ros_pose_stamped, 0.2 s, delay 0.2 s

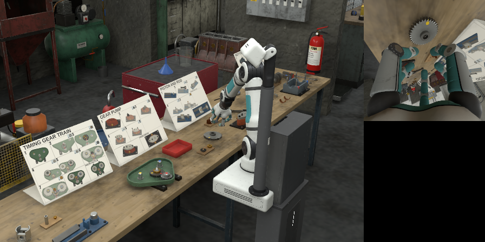R 508 -378 140, 43 -36 -83, 63 -54 56, 51, tips 0 -33 147, 32 -10 146, 20 27 146, -20 27 146, -31 -10 146. Base. Camera -809 1748 1247, 55 -73 -41, -80 -60 0
pose: {position: {x: 0.5081, y: -0.3776, z: 0.1400}, orientation: {x: 0.868, y: 0.399, z: 0.125, w: 0.268}}
gripper: {position: 0.0506}
thumb: {thumb_x: 0.0000, thumb_y: -0.0335, thumb_z: 0.1467}
index: {index_x: 0.0316, index_y: -0.0098, index_z: 0.1464}
middle: {middle_x: 0.0196, middle_y: 0.0265, middle_z: 0.1463}
ring: {ring_x: -0.0196, ring_y: 0.0270, ring_z: 0.1464}
little: {little_x: -0.0315, little_y: -0.0102, little_z: 0.1463}
base: {forward: 0.0000, left: 0.0000, turn_left: 0.000}

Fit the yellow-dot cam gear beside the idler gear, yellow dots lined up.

pose: {position: {x: 0.5076, y: -0.3759, z: 0.1410}, orientation: {x: 0.867, y: 0.399, z: 0.125, w: 0.269}}
thumb: {thumb_x: 0.0000, thumb_y: -0.0343, thumb_z: 0.1465}
index: {index_x: 0.0319, index_y: -0.0099, index_z: 0.1465}
middle: {middle_x: 0.0199, middle_y: 0.0268, middle_z: 0.1464}
ring: {ring_x: -0.0193, ring_y: 0.0275, ring_z: 0.1462}
little: {little_x: -0.0318, little_y: -0.0102, little_z: 0.1464}
base: {forward: 0.0044, left: -0.0132, turn_left: 0.000}
